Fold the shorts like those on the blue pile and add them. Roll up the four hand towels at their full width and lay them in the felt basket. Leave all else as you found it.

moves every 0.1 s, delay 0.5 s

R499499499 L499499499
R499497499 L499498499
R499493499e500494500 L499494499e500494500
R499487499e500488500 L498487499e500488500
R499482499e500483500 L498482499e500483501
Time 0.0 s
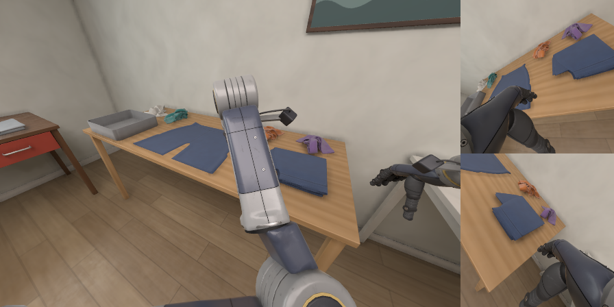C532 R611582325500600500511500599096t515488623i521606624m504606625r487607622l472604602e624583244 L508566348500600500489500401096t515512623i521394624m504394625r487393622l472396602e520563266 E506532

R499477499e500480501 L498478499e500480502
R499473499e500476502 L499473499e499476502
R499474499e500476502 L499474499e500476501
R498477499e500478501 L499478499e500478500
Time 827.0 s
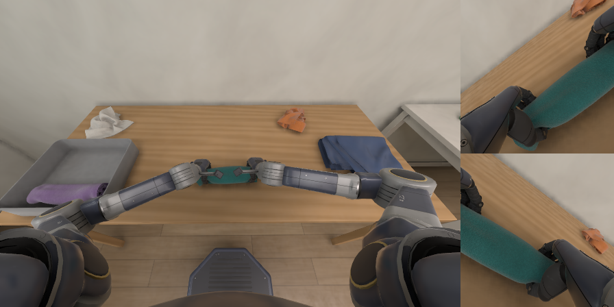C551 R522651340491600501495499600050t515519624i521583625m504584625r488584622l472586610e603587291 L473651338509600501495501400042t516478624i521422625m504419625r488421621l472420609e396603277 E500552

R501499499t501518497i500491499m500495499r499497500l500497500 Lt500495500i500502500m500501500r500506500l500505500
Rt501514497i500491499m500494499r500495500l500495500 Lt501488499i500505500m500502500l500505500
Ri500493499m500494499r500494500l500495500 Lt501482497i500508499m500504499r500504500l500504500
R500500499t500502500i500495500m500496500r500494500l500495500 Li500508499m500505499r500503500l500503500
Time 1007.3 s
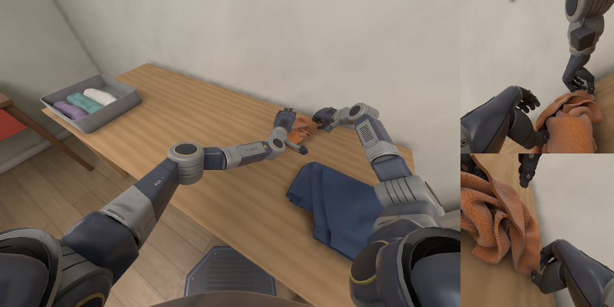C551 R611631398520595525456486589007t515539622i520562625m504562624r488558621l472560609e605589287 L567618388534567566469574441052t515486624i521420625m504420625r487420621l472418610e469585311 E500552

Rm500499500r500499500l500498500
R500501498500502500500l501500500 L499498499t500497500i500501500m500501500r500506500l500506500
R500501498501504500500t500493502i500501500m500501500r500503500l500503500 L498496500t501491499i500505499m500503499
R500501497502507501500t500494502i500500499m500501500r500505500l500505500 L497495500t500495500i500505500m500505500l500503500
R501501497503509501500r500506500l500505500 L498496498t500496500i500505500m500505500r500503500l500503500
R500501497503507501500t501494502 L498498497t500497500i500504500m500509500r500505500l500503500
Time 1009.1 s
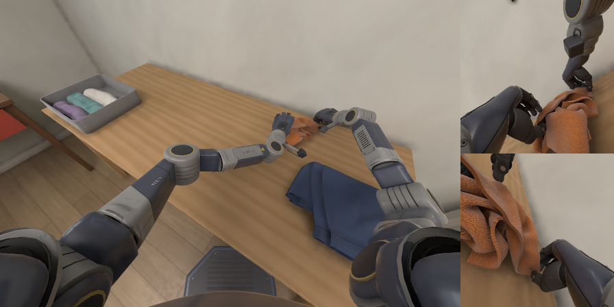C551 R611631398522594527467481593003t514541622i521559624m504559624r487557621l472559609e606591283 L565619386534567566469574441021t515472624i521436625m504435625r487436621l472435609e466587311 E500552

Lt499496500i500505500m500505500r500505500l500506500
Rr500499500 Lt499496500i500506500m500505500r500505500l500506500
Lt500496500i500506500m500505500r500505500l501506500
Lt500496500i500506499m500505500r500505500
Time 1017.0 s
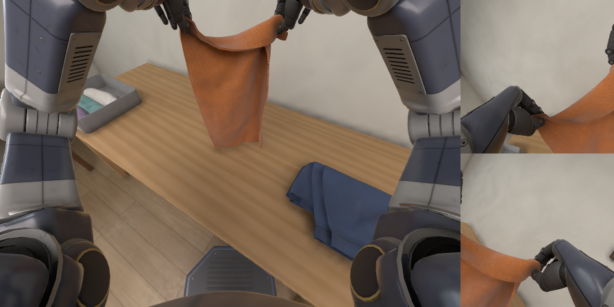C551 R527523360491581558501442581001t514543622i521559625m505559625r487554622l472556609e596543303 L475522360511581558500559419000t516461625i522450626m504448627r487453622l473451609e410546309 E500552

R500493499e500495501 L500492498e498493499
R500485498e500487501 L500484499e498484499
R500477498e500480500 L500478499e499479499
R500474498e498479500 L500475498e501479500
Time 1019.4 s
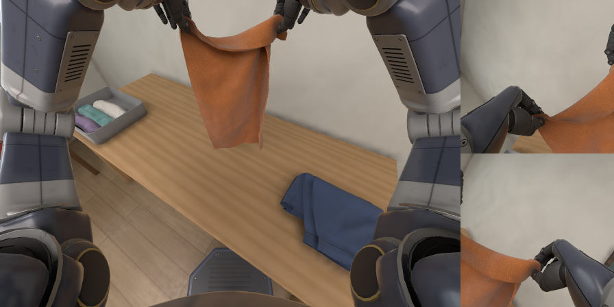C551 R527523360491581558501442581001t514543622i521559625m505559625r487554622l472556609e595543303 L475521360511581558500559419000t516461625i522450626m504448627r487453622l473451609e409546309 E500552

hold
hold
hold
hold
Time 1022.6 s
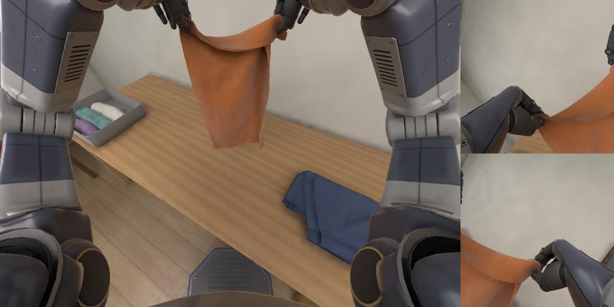C551 R527523360490581558502442581001t514543622i521559625m505559625r487554622l472556609e591548308 L475521360510581558500559419000t516461625i522450626m504449627r487453622l473451609e409546308 E500552

B496563459
B496565457
B496567456
B496568455
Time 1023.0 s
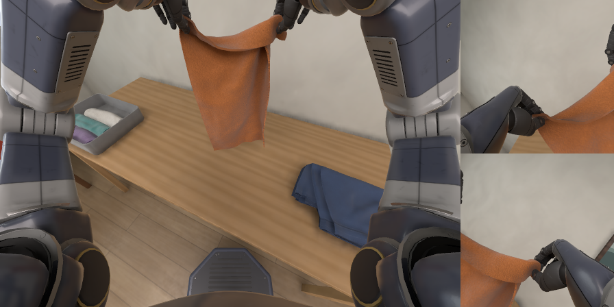C551 R527523360491581558501442581001t514543622i522559625m505559625r487554622l472556609e592548309 L475521360510581558500559419000t516461625i522450626m504449627r487453622l473451609e410546308 E500552

B496568455
B497567456
B497564458
B496561460
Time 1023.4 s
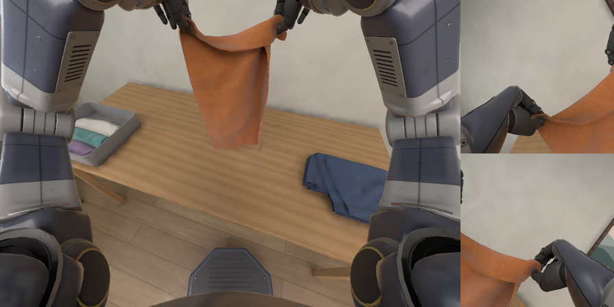C551 R527523360491581558501442581001t514543622i522559625m505559625r487554622l472556609e591548307 L475521360510581558500559419000t516461625i522450626m504449627r487453622l473451609e409546309 E500552

B496557463
B497552466
B497546469
B497540473
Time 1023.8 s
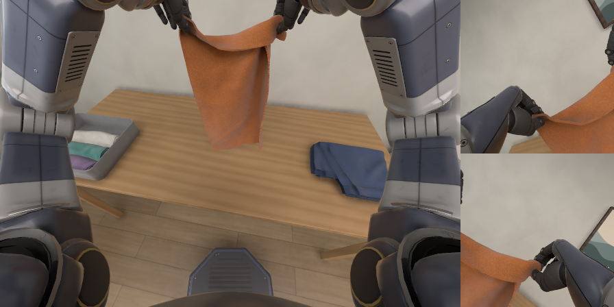C551 R527523360491581558501442581001t513543622i522559625m505559625r487554622l472556609e593548309 L475521360511581558500559419000t516461625i522450626m504449627r487453622l473451609e411546308 E500552

B497533478
B498525483
B499517489
B499510494
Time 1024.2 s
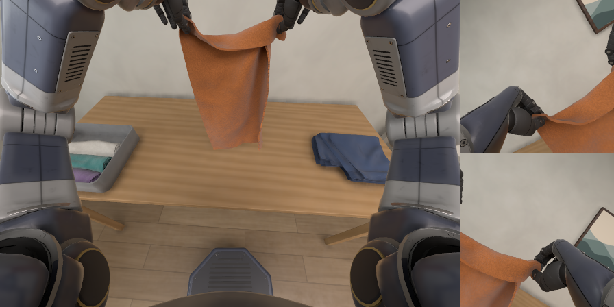C551 R527523360491581558501442581001t513543622i522559625m505559625r487554622l472556609e593548309 L475521360511581558500559419000t516461625i522450626m504449627r487453622l473451609e411546308 E500552

hold
hold
hold
hold
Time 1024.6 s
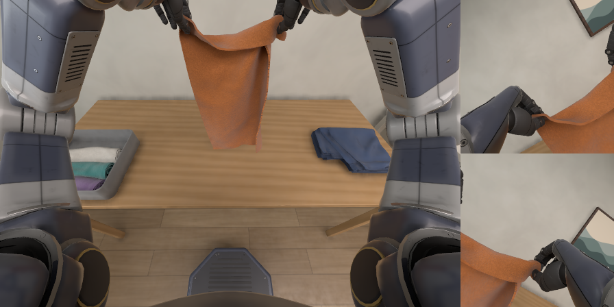C551 R527523360491581558501442581001t513543622i522559625m505559625r487554622l472556609e593548308 L475521360511581558501559419000t516461625i522450626m504449627r487453622l473451609e411546309 E500552

hold
hold
hold
hold
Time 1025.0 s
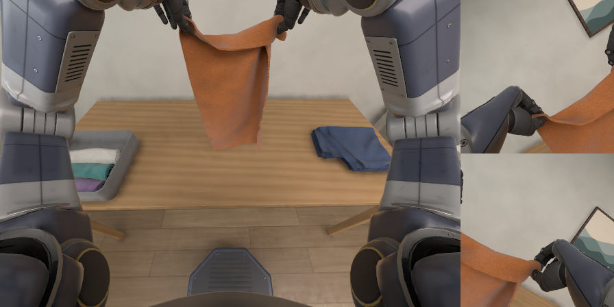C551 R527523360491581558501442581001t513543622i522559625m505559625r487554622l472556609e591548307 L475521360511581558500559419000t516461625i522450626m504449627r487453622l473451609e409546309 E500552

hold
hold
hold
hold
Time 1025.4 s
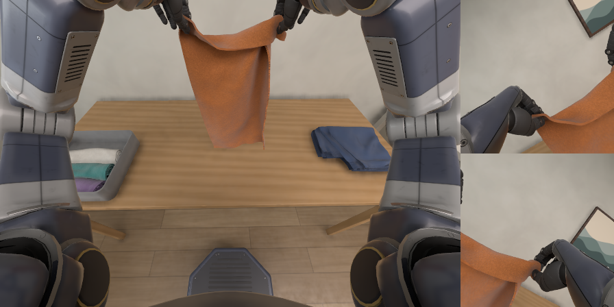C551 R527523360491581558501442581001t513543622i522559625m505559625r487554622l472556609e591548307 L475521360511581558500559419000t516461625i522450626m504449627r487453622l473451609e409546309 E500552

hold
hold
hold
hold
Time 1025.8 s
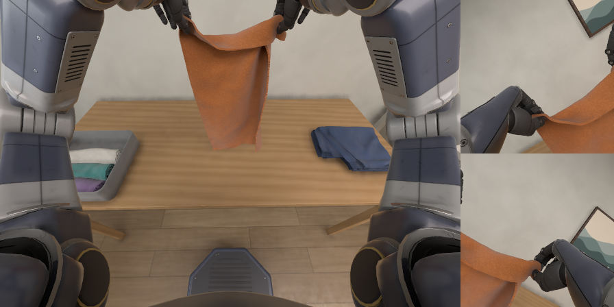C551 R527523360491581558501442581001t513543622i522559625m505559625r487554622l472556609e591548307 L475521360511581558500559419000t516461625i522450626m504449627r487453622l473451609e409546309 E500552

hold
hold
hold
hold
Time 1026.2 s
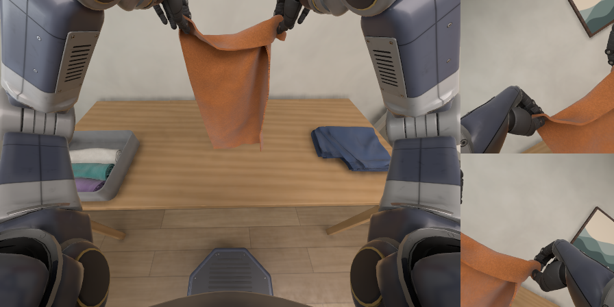C551 R527523360491581558501442581001t513543622i522559625m505559625r487554622l472556609e591548307 L475521360511581558500559419000t516461625i522450626m504449627r487453622l473451609e409546309 E500552

hold
hold
hold
hold
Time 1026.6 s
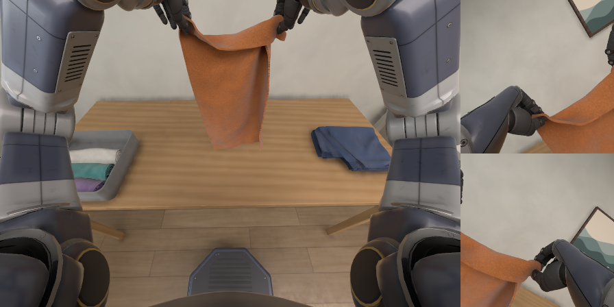C551 R527523360491581558501442581001t513543622i522559625m505559625r487554622l472556609e591548307 L475521360511581558500559419000t516461625i522450626m504449627r487453622l473451609e409546309 E500552

hold
hold
hold
hold
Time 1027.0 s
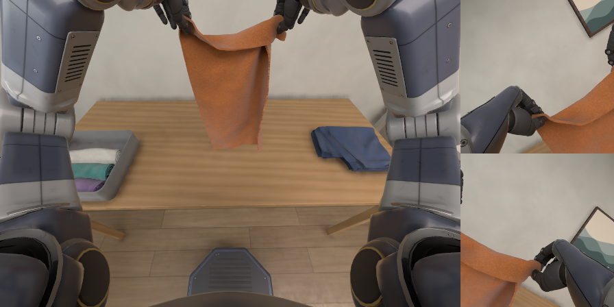C551 R527523360491581558501442581001t513543622i522559625m505559625r487554622l472556609e591548307 L475521360511581558500559419000t516461625i522450626m504449627r487453622l473451609e409546309 E500552

hold
hold
R499502495500500497500 L498502494
R498504491501500494500 L496504490
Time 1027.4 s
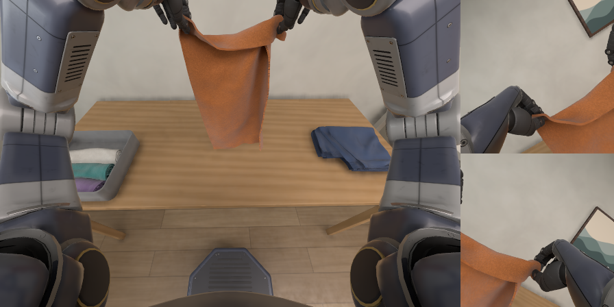C551 R527523360491581558501442581001t513543622i522559625m505559625r487554622l472556609e591548307 L475521360511581558500559419000t516461625i522450626m504449627r487453622l473451609e409546309 E500552

R498504488501499492500 L495504489500500499500
R498504488500499492500 L495504489
R498505489500500493500 L495505489500499499500
R499505490501500493500 L495505489
R500505489501500492500 L496505489500500499500
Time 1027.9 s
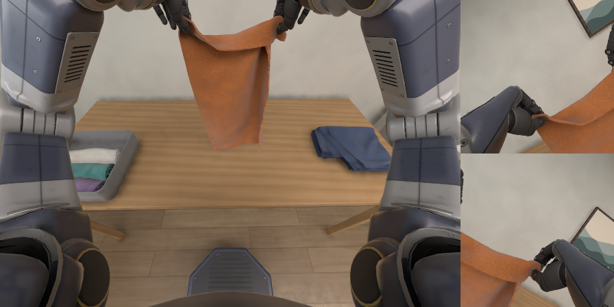C551 R527523359492581558500442581001t513543622i522559625m505559625r487554622l472556609e591548307 L474522359511581558500559419000t516461625i522450626m504449627r487453622l473451609e409546308 E500552

R501505488500500492500 L498505488
R501504487500500493500 L498505488500500499500
R501504487500500493500 L498505487500500498500
R501505487500500492500 L498505487e493500495
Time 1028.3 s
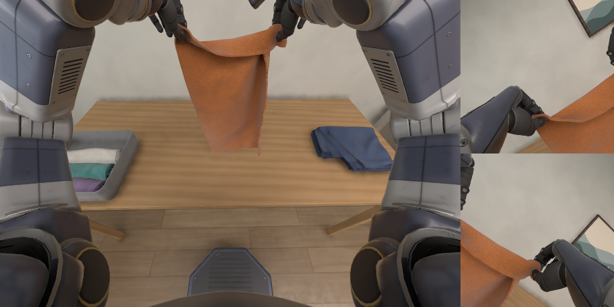C551 R526526355501581559493441581001t513543622i522559625m505559625r487554622l472556609e591546307 L472524355511580558502559419000t516461625i522450626m504449627r487453622l473451609e407548308 E500552

R501505488501500493500 L498504488499500499500e490496493
R501503492501500496500 L499502492
hold
L500500499500500500500
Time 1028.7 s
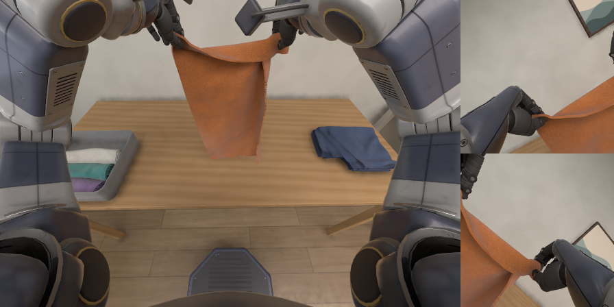C551 R527528350510580559486442580001t514543622i522559625m505559625r487554622l472556609e592543306 L471527350513580559503559419000t516461625i522450626m504449627r487453622l473451609e405550307 E500552

hold
hold
hold
hold
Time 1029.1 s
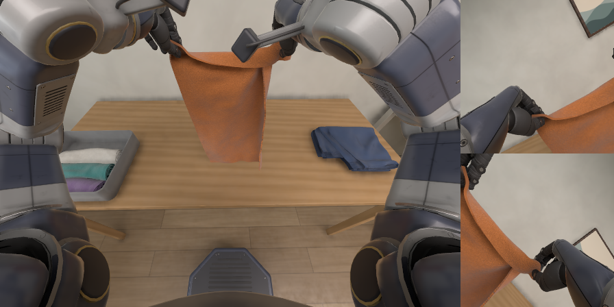C551 R528530346518578560481443580001t514543622i522559625m505559625r487554622l472556609e592541305 L470529346514580558504558419000t516461625i522450626m504449627r487453622l473451609e402550305 E500552

hold
hold
hold
hold
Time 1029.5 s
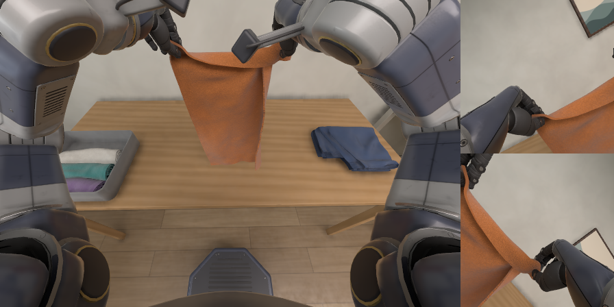C551 R528530346518578560481443580001t514543622i522559625m505559625r487554622l472556609e592541305 L470529346514580558504558419000t516461625i522450626m504449627r487453622l473451609e402550305 E500552

hold
hold
hold
hold
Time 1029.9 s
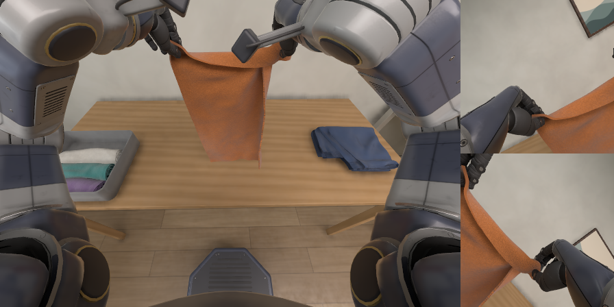C551 R528530346518578560481443580001t514543622i522559625m505559625r487554622l472556609e592541305 L470529346514580558504558419000t516461625i522450626m504449627r487453622l473451609e402550305 E500552

hold
hold
hold
hold
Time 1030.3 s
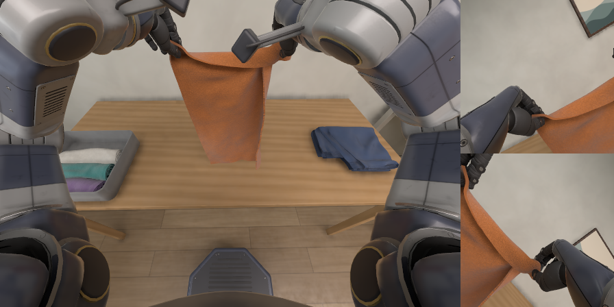C551 R528530346518578560481443580001t514543622i522559625m505559625r487554622l472556609e592541305 L470529346514580558504558419000t516461625i522450626m504449627r487453622l473451609e402550305 E500552

hold
hold
hold
hold
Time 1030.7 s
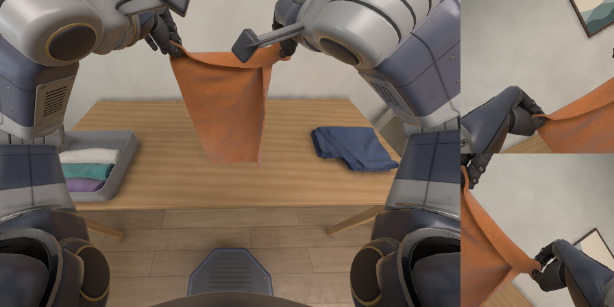C551 R528530346518578560481443580001t514543622i522559625m505559625r487554622l472556609e592541305 L470529346514580558504558419000t516461625i522450626m504449627r487453622l473451609e402550305 E500552

hold
hold
hold
hold
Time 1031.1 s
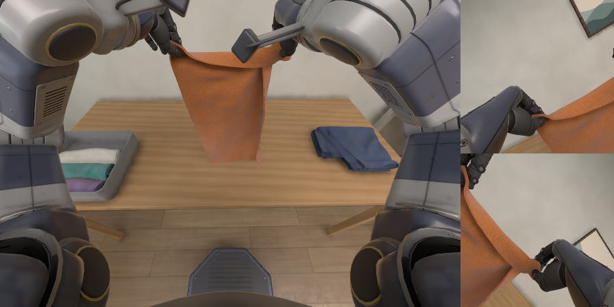C551 R528530346518578560481443580001t514543622i522559625m505559625r487554622l472556609e592541305 L470529346514580558504558419000t516461625i522450626m504449627r487453622l473451609e402550305 E500552

hold
hold
hold
hold
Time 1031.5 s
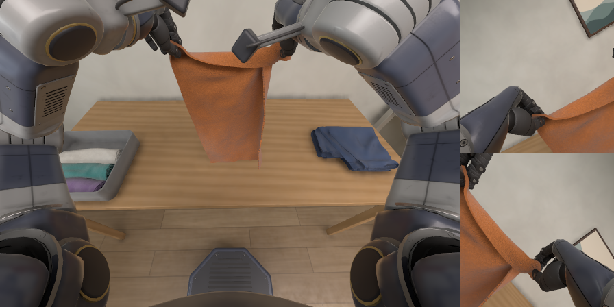C551 R528530346518578560481443580001t514543622i522559625m505559625r487554622l472556609e592541305 L470529346514580558504558419000t516461625i522450626m504449627r487453622l473451609e402550305 E500552

hold
hold
R500500498497495502500 Le497499498
R501500498495489505500 L501500498500500501500e495495496
